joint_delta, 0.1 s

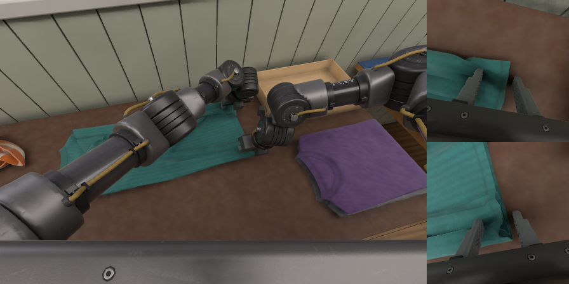R joints 83 24 -110 116 -63 -37 -17, 484 -125 19, 35 14 -92, 25 -97 -5, 49. L joints 64 -22 -52 24 -37 -68 -83, 682 -69 18, 41 15 -90, 25 -97 -5, 49. Torso joints 733. Base. Head 0 57. Camera 120 0 615, 54 0 -84, 0 -100 0

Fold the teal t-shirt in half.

R494501500494507500491501 L500498498492508507493500 B500500500
